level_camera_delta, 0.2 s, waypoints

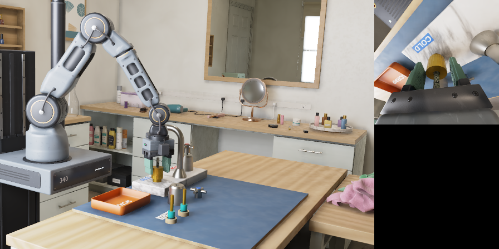R -81 385 1476, 0 100 0, 84 0 55, 54. Base. Camera 470, 1 15 99, 100 -5 0

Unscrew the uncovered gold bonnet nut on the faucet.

R500502500500500500460 B500500500
